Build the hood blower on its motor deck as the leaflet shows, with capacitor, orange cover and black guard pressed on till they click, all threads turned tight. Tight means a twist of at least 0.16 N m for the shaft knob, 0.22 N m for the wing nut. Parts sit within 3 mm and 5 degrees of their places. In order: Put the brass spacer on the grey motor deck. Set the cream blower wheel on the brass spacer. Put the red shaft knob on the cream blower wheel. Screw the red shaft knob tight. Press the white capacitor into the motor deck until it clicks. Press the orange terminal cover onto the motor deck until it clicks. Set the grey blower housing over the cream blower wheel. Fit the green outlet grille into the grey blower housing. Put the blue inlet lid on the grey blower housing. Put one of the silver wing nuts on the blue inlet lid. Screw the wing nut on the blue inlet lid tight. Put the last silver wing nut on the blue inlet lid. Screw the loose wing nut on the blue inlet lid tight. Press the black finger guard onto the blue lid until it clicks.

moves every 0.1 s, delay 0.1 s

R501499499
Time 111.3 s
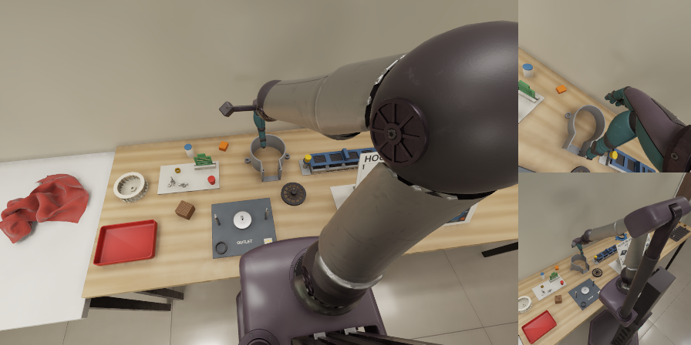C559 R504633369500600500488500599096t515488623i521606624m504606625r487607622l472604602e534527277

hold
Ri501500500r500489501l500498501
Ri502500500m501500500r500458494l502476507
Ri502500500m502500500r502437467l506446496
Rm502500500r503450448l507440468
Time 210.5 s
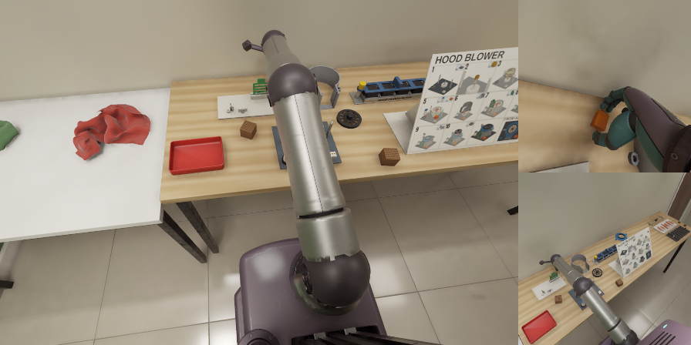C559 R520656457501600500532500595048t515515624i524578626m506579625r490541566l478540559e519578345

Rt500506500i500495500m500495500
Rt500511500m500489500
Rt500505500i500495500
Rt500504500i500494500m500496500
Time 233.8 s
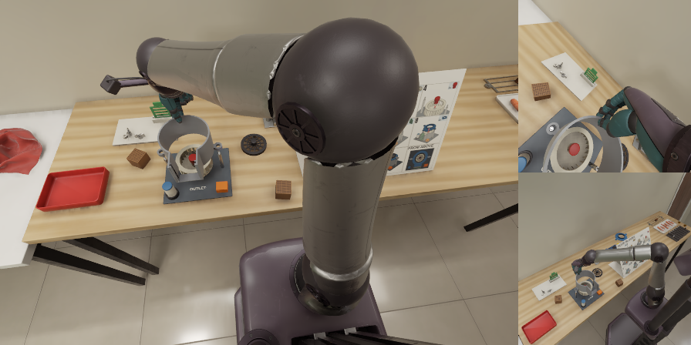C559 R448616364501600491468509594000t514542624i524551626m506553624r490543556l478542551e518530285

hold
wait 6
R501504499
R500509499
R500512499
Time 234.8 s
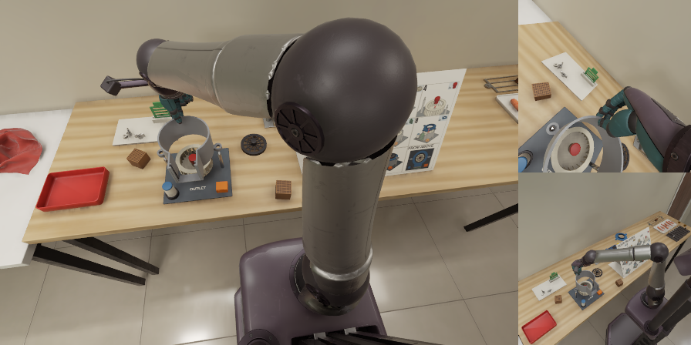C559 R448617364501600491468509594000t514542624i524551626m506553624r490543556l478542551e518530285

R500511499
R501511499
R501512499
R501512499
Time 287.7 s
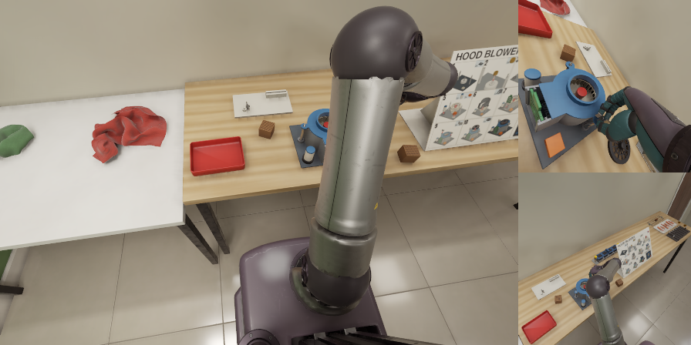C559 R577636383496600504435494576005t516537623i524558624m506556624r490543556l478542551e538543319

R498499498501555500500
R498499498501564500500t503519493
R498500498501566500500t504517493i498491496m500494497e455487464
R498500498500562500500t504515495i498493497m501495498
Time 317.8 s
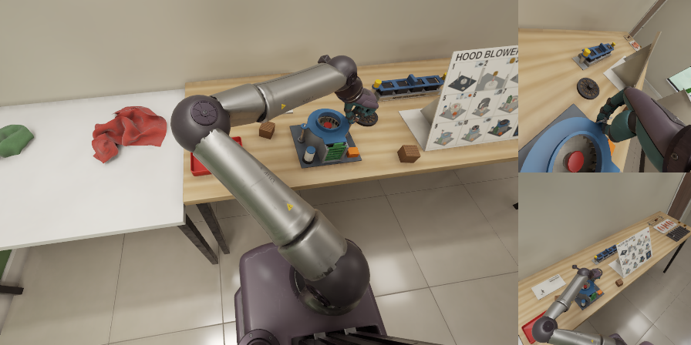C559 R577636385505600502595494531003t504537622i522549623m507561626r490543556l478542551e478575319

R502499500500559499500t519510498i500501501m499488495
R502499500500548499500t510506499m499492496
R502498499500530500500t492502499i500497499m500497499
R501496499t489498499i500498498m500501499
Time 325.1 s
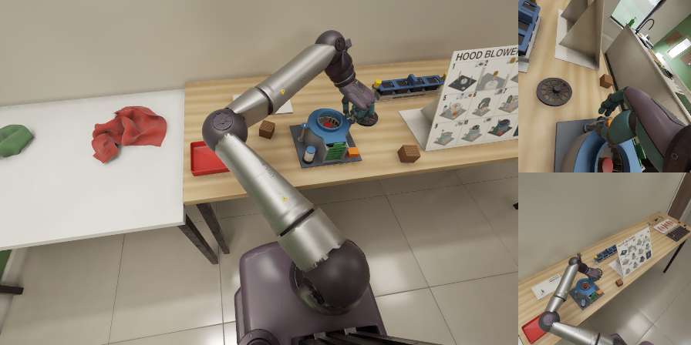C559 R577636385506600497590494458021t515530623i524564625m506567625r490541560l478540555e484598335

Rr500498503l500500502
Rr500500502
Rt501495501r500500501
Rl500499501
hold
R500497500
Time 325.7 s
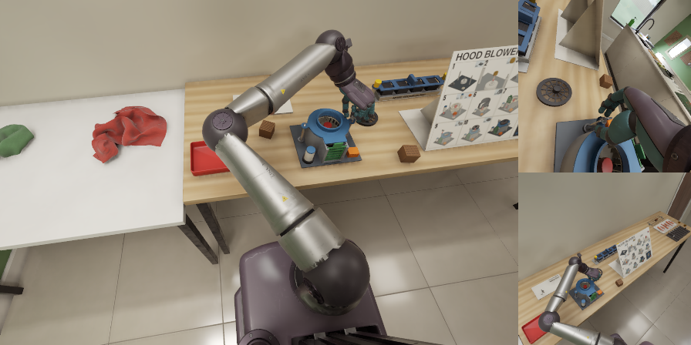C559 R577636385506600497590494458023t515527624i524565625m507566625r490540566l478539559e484598335

R500488500t500493501i500503500m500502500l501500501
R493480502500494500500t500484500i500511500m500510500
R482473506500484500500t499491499
R467476511500471500500t499497499e473481471
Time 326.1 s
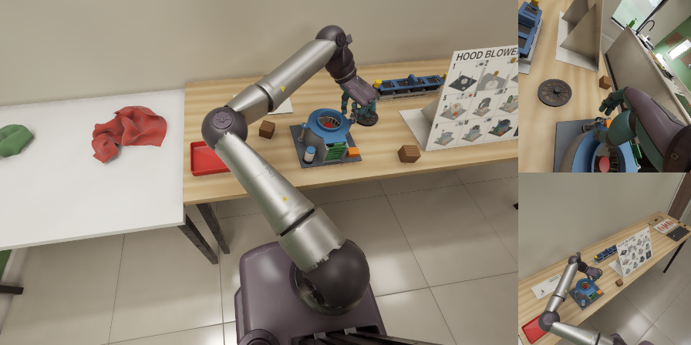C559 R576632385505600498592494460041t516516625i524572625m507572625r490540566l479539560e484597334

R455482515500461501500t500503499e466480461
R447490518500455501500t500503500
R445495520500453501500
R444498520500452501500
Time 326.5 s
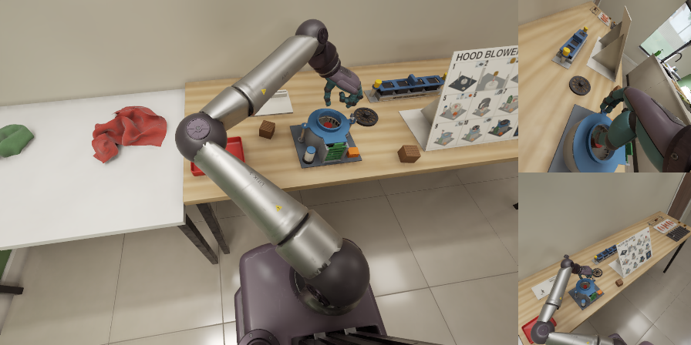C559 R562626391505600500600495502044t515517624i524576625m507576625r490540566l479539560e475590323

R444499520500452501500e484467456
R444499520500452502500e492463460
R444499520500452501500
R444499520500452501500
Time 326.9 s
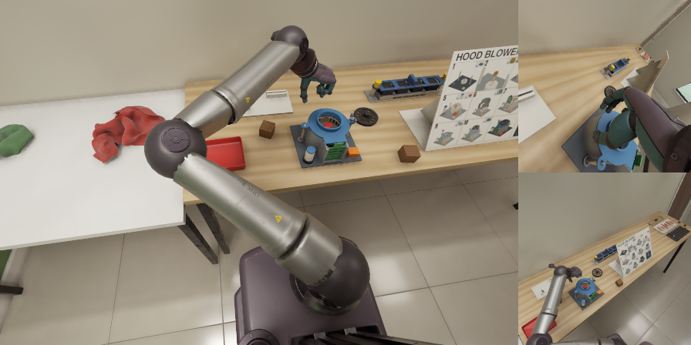C559 R543626398503600501584497554043t515518624i524576625m507576625r490540566l479539560e469579309

R444500520500452501500
R444500520499452501500e529450484
R445500520499452501500e535454493
R444502521499451501500e539460503
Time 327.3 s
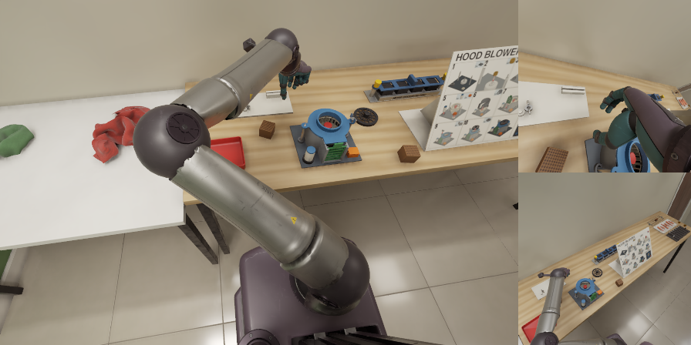C559 R524627405502600501543498590043t515518624i524576625m507576625r490540566l479539560e474563300

R444506521499451501500e541468512
R446515520500453501500e539479521
R450526518500457501500
R461534514500465501500
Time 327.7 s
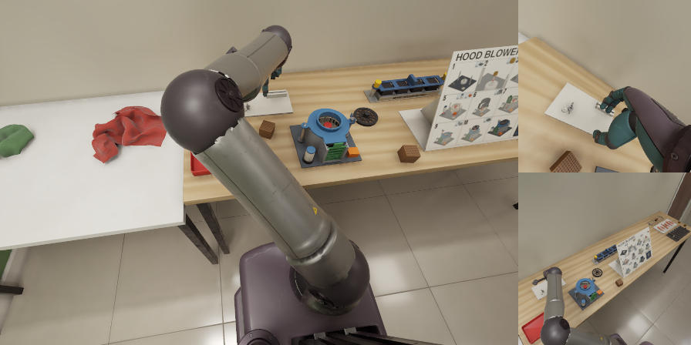C559 R505630412501600500490500600043t515518624i524576625m507576625r490540566l479539560e486552303

R473537510500476501500
R486532505500487501500
R495524502500494501500
R500515500
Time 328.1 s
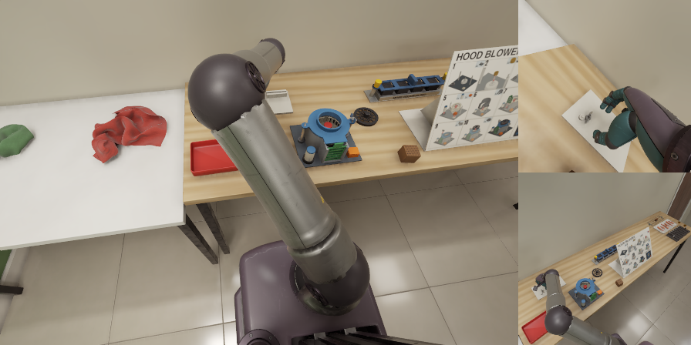C559 R496642415500600500463500593043t515518624i524576625m507576625r490540566l479539560e493553312

hold
hold
hold
hold
hold
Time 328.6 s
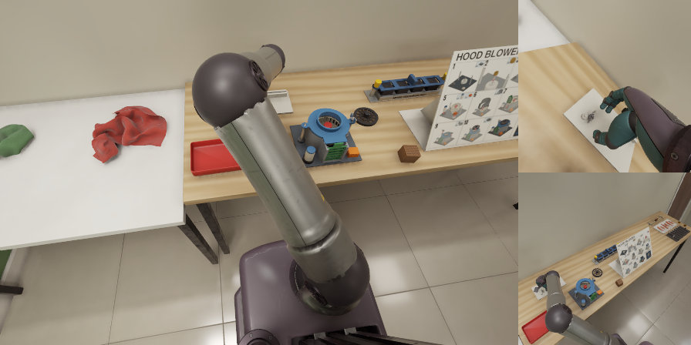C559 R496644415500600500463500593043t515518624i524576625m507576625r490540566l479539560e493554313

hold
R502499499
R503499499
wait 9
R496507502500502500500
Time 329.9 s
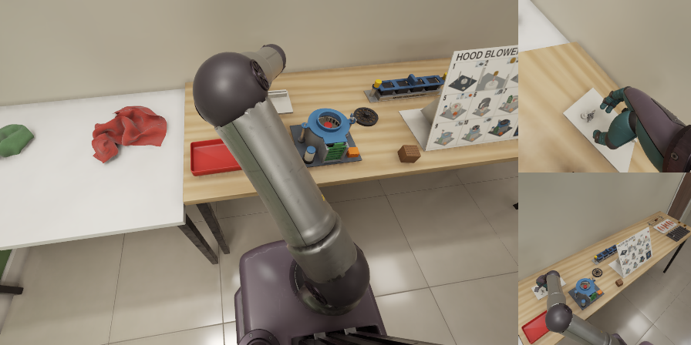C559 R496644415500600500463500593043t515518624i524576625m507576625r490540566l479539560e493553313

R492515504500503500500e488513506
R489523505500503500500
R491525505500503500500
R495522503
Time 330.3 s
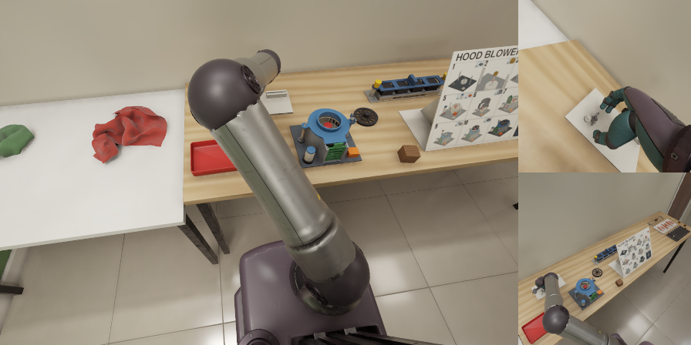C559 R494649417500600500465500594043t515518624i524576625m507576625r490540566l479539560e491557314

R499517501
R501510499
hold
hold
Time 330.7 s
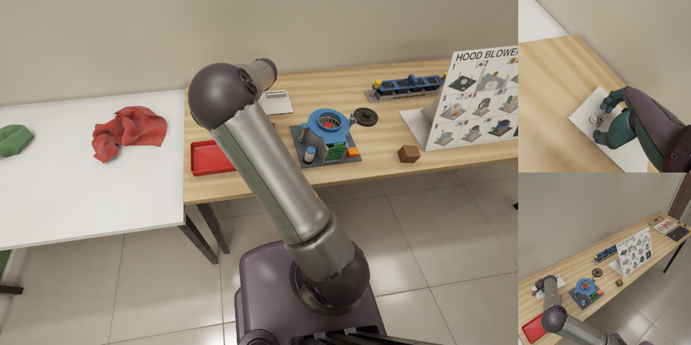C559 R493655417500600500467500594043t515518624i524576625m507576625r490540566l479539560e490560317

Rt500504500i500496500m500495500
hold
Rt500504500i500496500m500495500
Rt500504500i500496500m500495500
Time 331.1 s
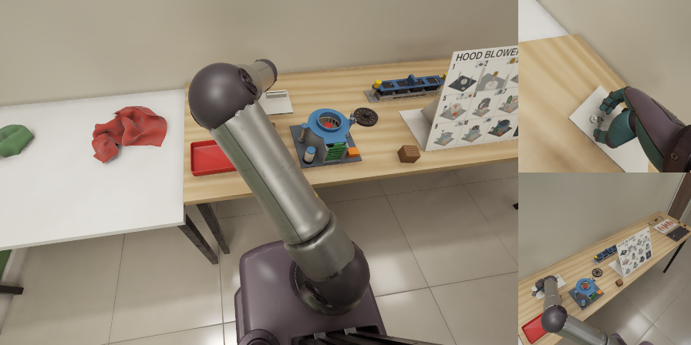C559 R493655417500600500467500594036t515521624i524573625m507572625r490540566l479539560e490560317

Rm500496500
Rt500504500i500496500m500495500
Rt500504500i500497500m500495500
Rt500504500i500496500m500495500
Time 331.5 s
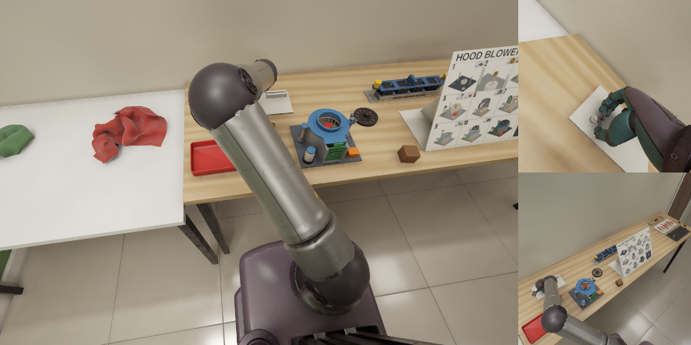C559 R493655417500600500467500594027t515525624i524568625m507566625r490540566l479539560e490560317

Rt499504500i500496500m500495500
Rt499504500m500495500
Rt500499500i500496500m500495500
Rt500499500m499500500
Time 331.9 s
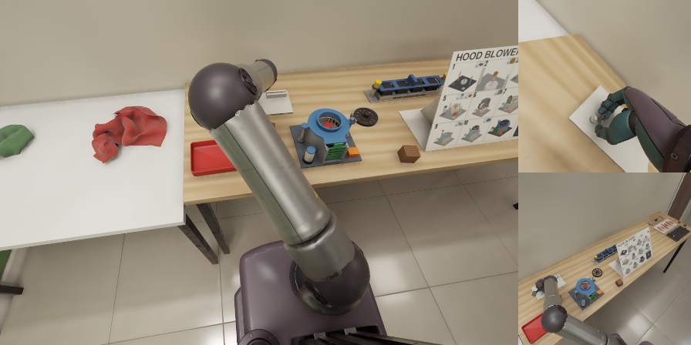C559 R493655417500600500467500594020t515528625i524564625m507561626r490540566l479539560e490560317

Ri500496500m500501499
Ri500496500
Ri500496500
Ri499495500
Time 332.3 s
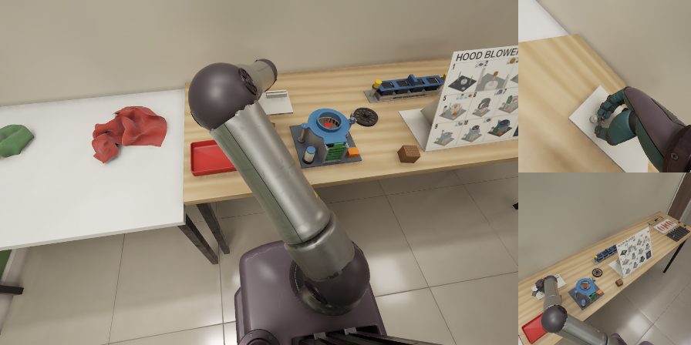C559 R493655417500600500467500594020t515526625i524560625m507562625r490540566l479539560e490560317

Rt500506499i499499500m500499500l500500499
Rt501507499r500500498l500500498
Rt501508499m500498500r500500497l500500497
R501496499t501506499i500498499r500500497
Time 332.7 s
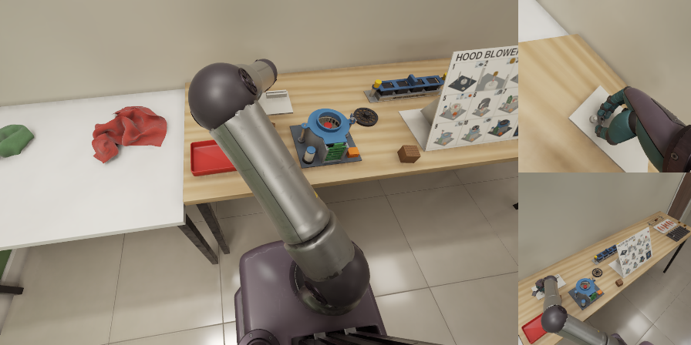C559 R493655417500600500467500594018t515528625i524560626m507562625r490540565l479539558e490560317

R501492499i499496499m500497499r500500497l500501498
R501487499r500501498l500501498
R501483499t500505499i499496499m499496499r500501498
R501484500
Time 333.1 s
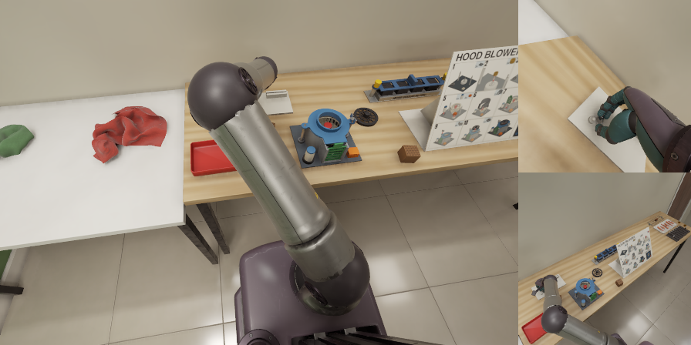C559 R493652417500600500467500594015t515530624i523558625m506561625r490541561l478540555e490558316

R501487500i500498499l500500499
R501492500t500505499m500497499
R501495499
hold
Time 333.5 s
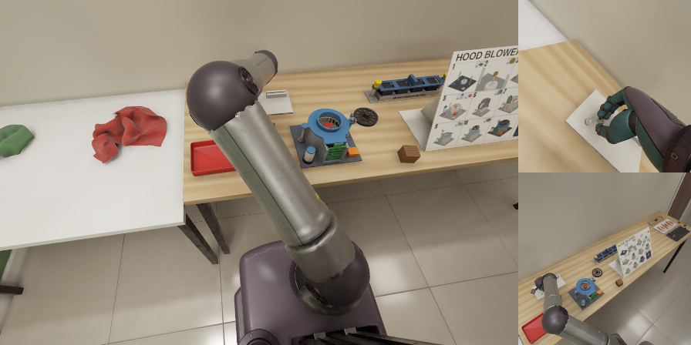C559 R493649417500600500467500594013t515531624i524557625m506560626r490541560l478540554e490558315

hold
hold
R499504507
R497508514
R496513518
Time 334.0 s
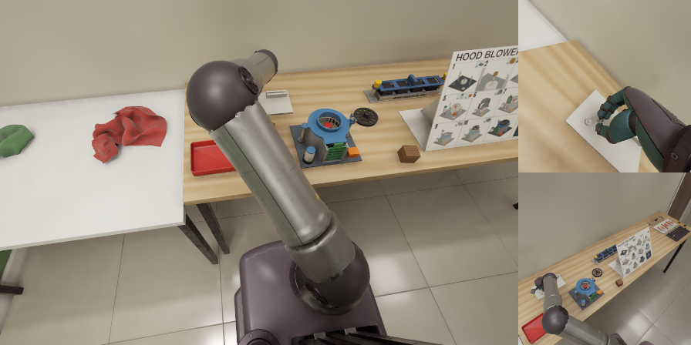C559 R492648418500600500467500594013t515531624i524557625m506561626r490541560l478540554e490558315

R497514516e495520515
R498513510e496515511
R500510504t500503499
R501506501t500501500i500499500m500499500
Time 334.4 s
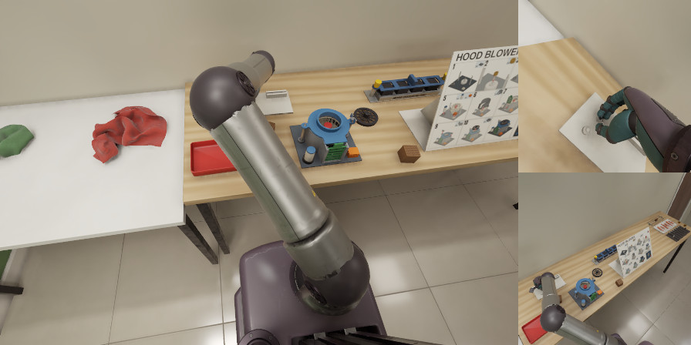C559 R491653423500600500467500594013t515531624i524557625m506560626r490541560l478540554e489564320

Rt500499500i500502500m500502500
Rt500498500i500504501m500504501
Rt500496500i500507501m500507501
Rt500487500i501521501m500515500r500500502l500500502
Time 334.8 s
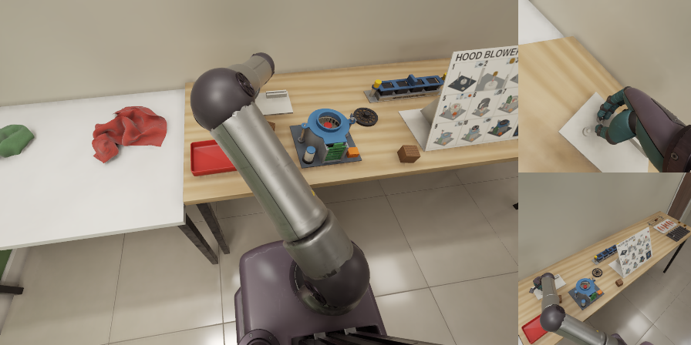C559 R491654424500600500467500594017t515528625i523557624m506562626r490541560l478540554e489564321

Rt501486499i500521499r500499503l500499504
Rt500493499i500512499m500508499
Rt500500499i500501500r500500502l501499503
Rt500503500r500500502
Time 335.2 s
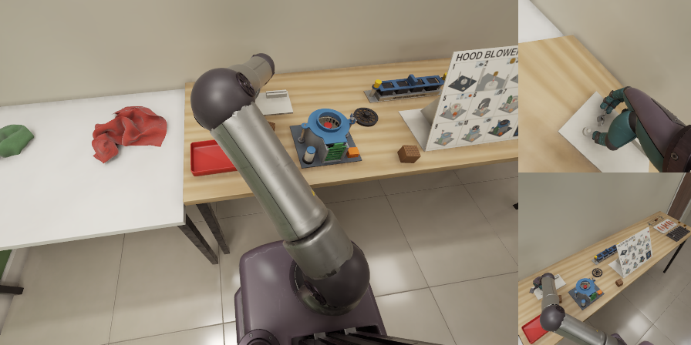C559 R491655424500600500467500594047t515515624i524578625m506576625r490540563l478539558e489564321

Rr500500502
hold
hold
R501490499
R501480499500502500500t500504500i500495500m500495500
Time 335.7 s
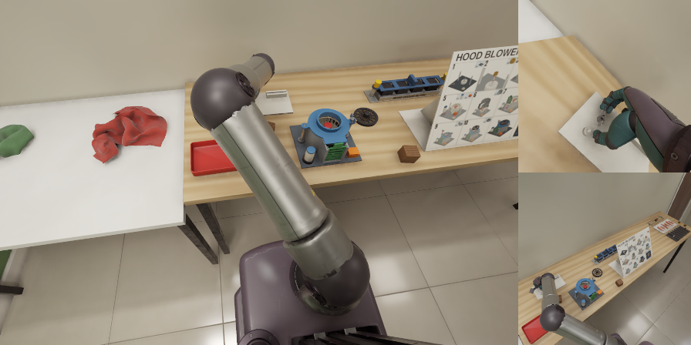C559 R491655424500600500467500594043t515518624i524576625m506576625r490540565l479539559e489564321

R500468499500511500500
R500463498500522500500t500504500i500495500m500495500
R500468498501535500500t500503500i500496500m500496500e458519472
R500476498502544500500t500503500e448538473
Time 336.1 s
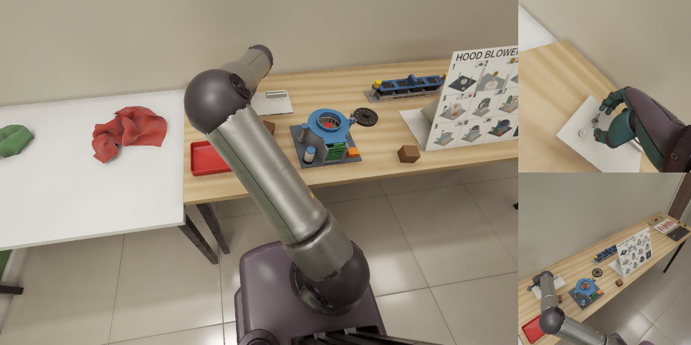C559 R491647423500600500476500597035t515521624i524571625m506571625r490540565l479539559e486563317

R499487498503549499500t500499500i500499500m501500500e445556478
R499492499503551499500t500504499i499498499m500498499r500500499l500500499e452565486
R499496499503551499500t500502500i499500500m500499500r500500501l500500501e464567497
R500498499502552499500t500503500i500499500m500498500r499500500l500501500e479563508
